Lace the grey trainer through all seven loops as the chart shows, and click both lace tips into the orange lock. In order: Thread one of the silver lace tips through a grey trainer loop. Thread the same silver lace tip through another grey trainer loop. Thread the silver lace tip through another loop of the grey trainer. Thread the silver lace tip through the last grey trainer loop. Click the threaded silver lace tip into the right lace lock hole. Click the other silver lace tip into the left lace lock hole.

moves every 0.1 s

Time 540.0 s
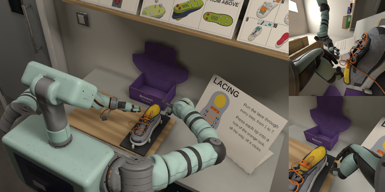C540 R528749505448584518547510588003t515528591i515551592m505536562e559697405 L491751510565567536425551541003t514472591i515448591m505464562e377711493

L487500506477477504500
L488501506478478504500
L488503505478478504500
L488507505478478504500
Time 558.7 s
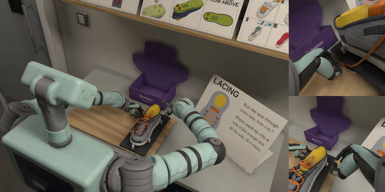C540 R528749505448584518547510588003t515528591i515551592m505536562e558697405 L491785532523595478430500428000t515463590i515450591m505463562e406716490

Lt499497500
Lt500499499i500503499
Lt501493495i502509496m500500498
Lt502488491i503515492m500500497
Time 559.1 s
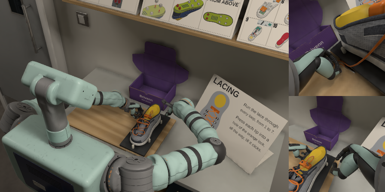C540 R528750505448583518547510588003t515528591i515551592m505536562e558697405 L491785532523595479430500428000t516461590i516451591m505463561e407716490

L498499498t502486490i503515491
L496497498m500500497
L493495498i503515491e494495504
L489495496t502487491i503513492m500500497
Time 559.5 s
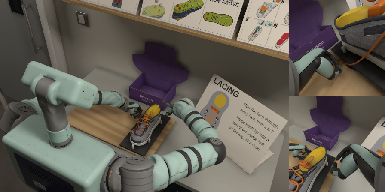C540 R528750505448583518547510588003t515528591i515551592m505536562e559697405 L490785532523595478430500428000t515461590i515452591m505463558e405715491

L487496496t501491494i502510495
L487496496t501493496i502507496m500500497
L490497497
L495498498m500500498
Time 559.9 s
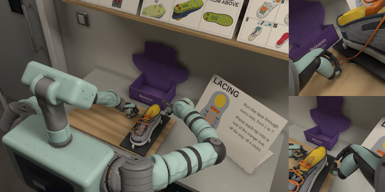C540 R528749505448584518547510588003t515528591i515551592m505536562e559697405 L485784531523595479430500428000t516461590i517452592m505463555e399713493

Lm500500498
hold
Lm500499498
Lm500499499
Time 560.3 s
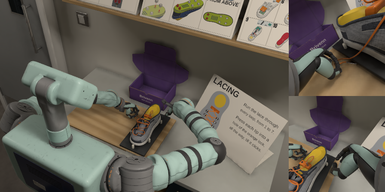C540 R528750505448583518547510588003t515528591i515551592m505536562e559697405 L485784531523595478430500428000t516461590i517452592m505462553e398713493

hold
hold
R491492495499500498500 L495498497502498499500
R482485490498499496500 L491498495503496497500
R476481488498499495500 L489498493504495495500
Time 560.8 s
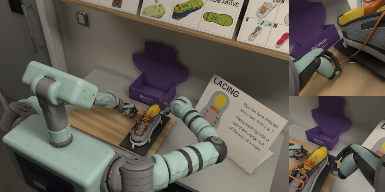C540 R525747503450585517547510588003t515528591i515551592m505536562e559695405 L484784530525595481433503426000t516461590i517452592m505462552e395714493

R472480487498499494500 L488499492505494494500
R471482489497499494500 L488500490505495494500t500491495i500509495
R471485492497499494500 L487499490504495495500t501490493i501511494
R471490496497500495500 L489498489504495495500t501488492i502512493
